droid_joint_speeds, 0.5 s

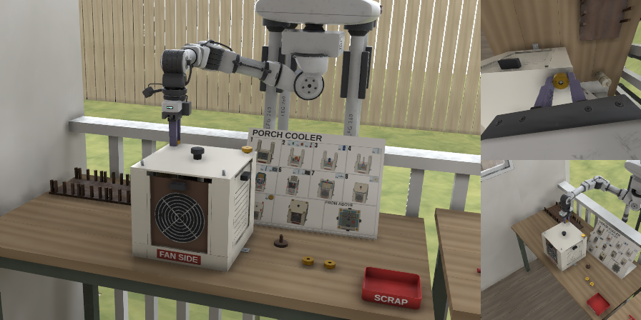R joints 72 104 -91 82 -76 92 91, 738 -296 259, 0 0 -100, -99 -15 0, 29. Torso joints 656. Base. Camera 2144 283 658, -92 -25 -29, -27 96 3

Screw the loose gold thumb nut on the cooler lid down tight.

[0.00, 0.09, -0.10, 0.01, 0.10, -0.09, 1.37, 0.79, 0.000, 0.000, 0.000, 0.000]
